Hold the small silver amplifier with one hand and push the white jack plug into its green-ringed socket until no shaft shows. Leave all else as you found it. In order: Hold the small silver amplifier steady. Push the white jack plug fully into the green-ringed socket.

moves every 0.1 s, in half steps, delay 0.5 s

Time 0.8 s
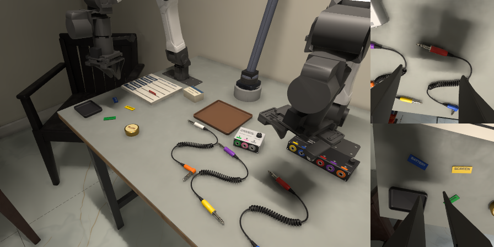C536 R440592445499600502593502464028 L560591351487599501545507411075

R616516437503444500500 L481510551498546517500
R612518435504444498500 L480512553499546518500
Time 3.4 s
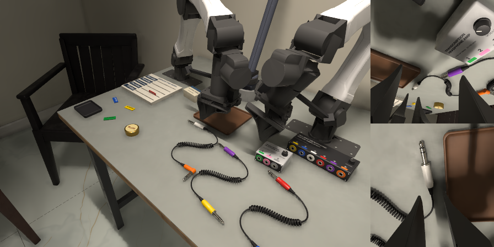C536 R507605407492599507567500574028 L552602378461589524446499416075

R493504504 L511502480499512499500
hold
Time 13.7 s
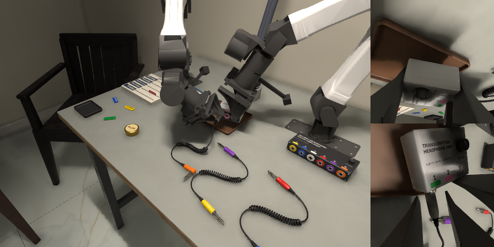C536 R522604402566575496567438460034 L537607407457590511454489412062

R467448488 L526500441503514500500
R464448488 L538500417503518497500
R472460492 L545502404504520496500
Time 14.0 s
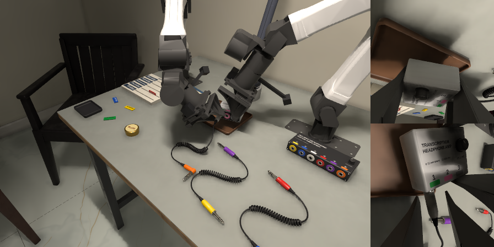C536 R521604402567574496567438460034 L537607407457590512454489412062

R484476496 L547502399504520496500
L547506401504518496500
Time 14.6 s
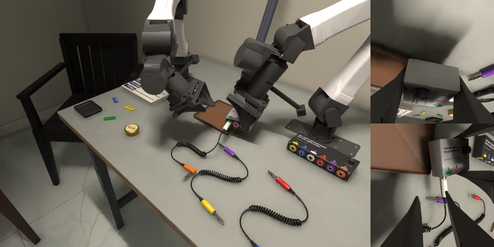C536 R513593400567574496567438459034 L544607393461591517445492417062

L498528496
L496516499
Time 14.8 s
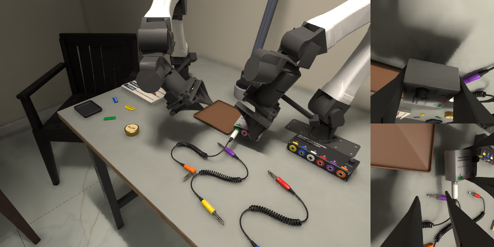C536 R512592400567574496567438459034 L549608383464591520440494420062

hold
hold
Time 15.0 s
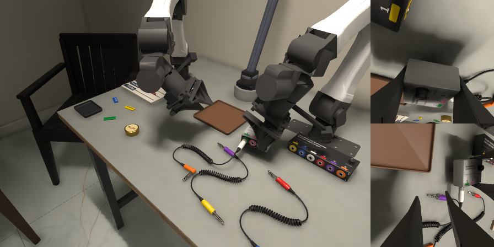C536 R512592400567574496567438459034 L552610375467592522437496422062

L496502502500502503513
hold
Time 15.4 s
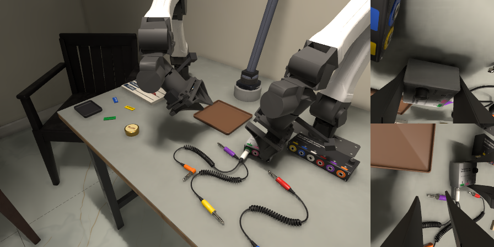C536 R512592400567574496567438459034 L554615373467592522437496423062

hold
hold
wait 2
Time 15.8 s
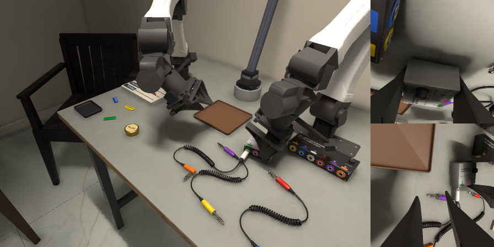C536 R512592400567574496567438459034 L554616373467592522437496423062

L496498502
L496480502
L496458502
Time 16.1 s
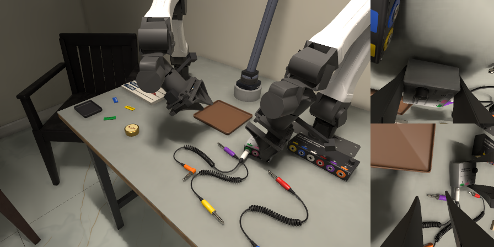C536 R512592400567574496567438459034 L554616373467592522437496423071

L496430502
L499412501
L499414501
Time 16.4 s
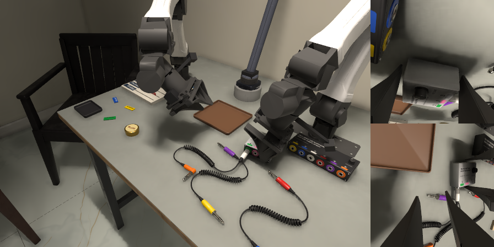C536 R512592400567574496567438459034 L554616373467592522437496423075

L500428503
L500454503
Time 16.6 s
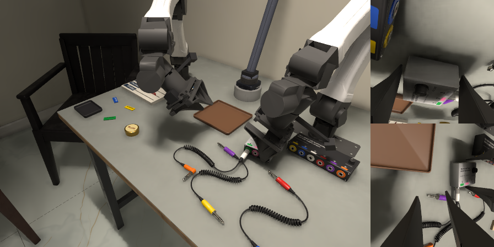C536 R512592400567574496567438459034 L553614373467592522436496423075

hold
hold
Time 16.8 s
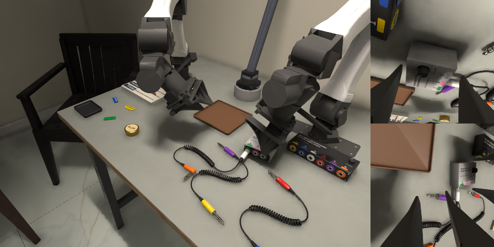C536 R512592400567574496567438459034 L553607373467592522436495423075

hold
hold
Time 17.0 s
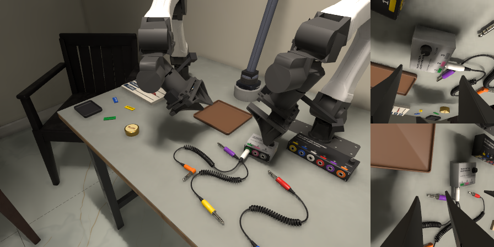C536 R512592400567574496567438459034 L553599372467592522436495423075

hold
hold
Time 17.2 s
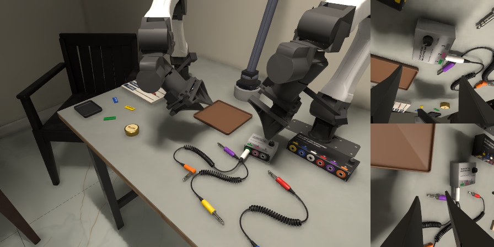C536 R512592400567574496567438459034 L553595373467592522436496423075

hold
hold
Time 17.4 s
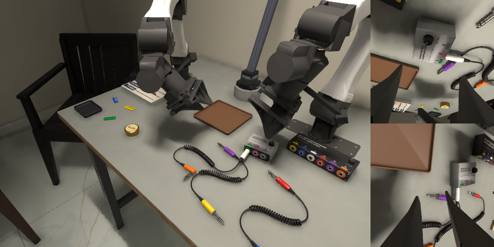C536 R512592400567574496567438459034 L553595373467592522436496423075

hold
hold
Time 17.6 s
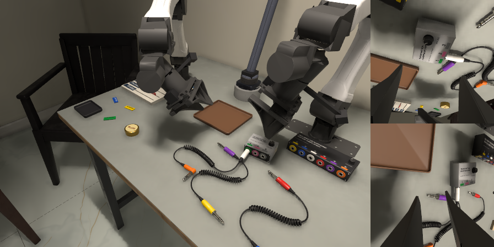C536 R512592400567574496567438459034 L553595373467592522436496423075

hold
hold
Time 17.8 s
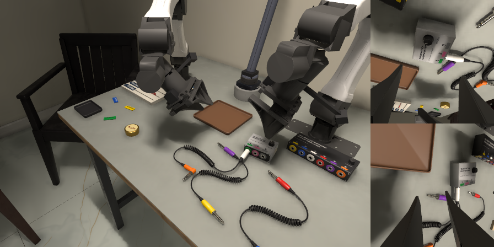C536 R512592400567574496567438459034 L553595373467592522436496423075

hold
hold
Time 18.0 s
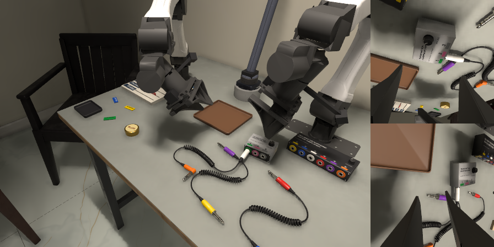C536 R512592400567574496567438459034 L553595373467592522436496423075

done
